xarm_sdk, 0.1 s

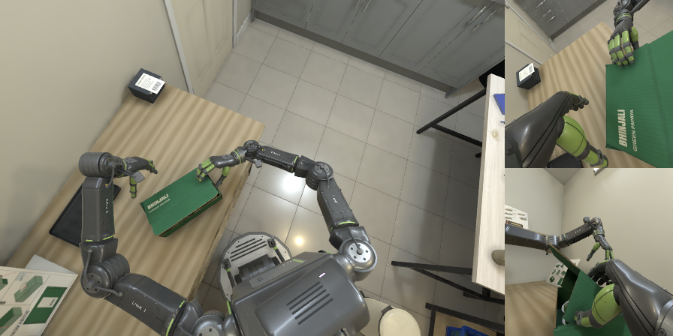R 475 86 988, -47 78 -41, 36 60 72, 67, tips 15 6 124, 21 89 125, 4 88 125, -12 88 122, -28 90 109. L 540 295 1056, -34 18 -92, -66 66 37, 96, tips 15 12 123, 21 -106 124, 4 -106 125, -12 -107 122, -27 -103 103. Base. Camera 220 95 1885, 26 -20 -94, -40 -91 9
right.set_servo_cartesian([474.9, 85.6, 988.0, 119.7, -34.1, -166.5])
right.set_gripper_position(592)
right.move_thumb(14.9, 6.3, 124.2)
right.move_index(21.0, 88.7, 125.2)
right.move_middle(4.2, 87.6, 125.2)
right.move_ring(-12.3, 88.3, 121.9)
right.move_little(-27.7, 89.8, 109.0)
left.set_servo_cartesian([539.9, 295.4, 1056.1, 158.0, -5.9, -132.6])
left.set_gripper_position(850)
left.move_thumb(14.9, 11.8, 122.9)
left.move_index(21.2, -105.6, 124.3)
left.move_middle(3.8, -106.0, 125.4)
left.move_ring(-12.2, -107.2, 121.9)
left.move_little(-27.3, -103.2, 102.8)
base.move(0.0, 0.0, 0.0)

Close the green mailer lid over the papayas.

right.set_servo_cartesian([474.8, 85.3, 987.8, 119.8, -34.1, -166.5])
right.set_gripper_position(583)
right.move_thumb(15.0, 6.7, 124.2)
right.move_index(21.1, 87.7, 125.3)
right.move_middle(4.2, 86.9, 125.2)
right.move_ring(-12.2, 88.5, 121.9)
right.move_little(-27.6, 88.9, 109.8)
left.set_servo_cartesian([539.5, 266.1, 1044.8, 149.7, -0.5, -132.1])
left.move_thumb(15.1, 11.6, 122.8)
left.move_index(21.1, -105.6, 124.3)
left.move_middle(3.9, -106.2, 125.4)
left.move_ring(-12.2, -107.2, 122.0)
left.move_little(-27.4, -104.1, 102.2)
base.move(-0.1, 0.0, 0.0)
